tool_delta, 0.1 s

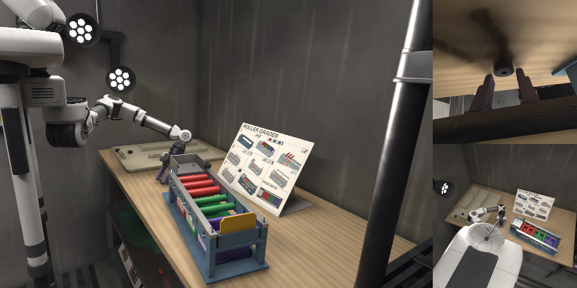R -230 492 1154, -43 78 -46, 74 0 -68, 36. Base. Camera 516, 1 27 96, 100 -4 0

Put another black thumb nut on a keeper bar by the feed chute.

R498501495498519496500 B500500500
